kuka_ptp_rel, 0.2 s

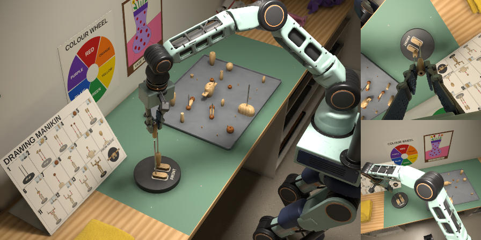R joints -18 43 39 71 -35 74 84, 516 362 268, 13 -7 -99, 42 91 -1, 20. Torso joints 330. Base. Camera -173 1364 1339, 38 -65 -65, -86 -51 0

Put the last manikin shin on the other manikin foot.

PTP_REL {A1 -0.12, A2 0.30, A3 -0.16, A4 -0.01, A5 -0.12, A6 -0.28, A7 0.07}
GRIP(0.3)
